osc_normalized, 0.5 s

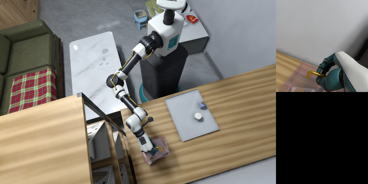R 554 -535 201, 43 23 -87, 87 -36 33, 7, tips 15 36 124, 24 58 125, 6 57 125, -10 43 56, -22 42 51. Base. Camera 599 -577 1141, -40 17 -90, 58 81 -10

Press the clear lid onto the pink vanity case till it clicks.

[0.027, -0.018, -0.197, -0.010, -0.002, 0.444, 1.00, 0.000, 0.000, 0.000, 0.000, 0.000, 0.000, 0.000, 0.000, 0.000, 0.000, 0.000, 0.000, 0.000, 0.000, 0.000, 0.000, 0.000, 0.000]
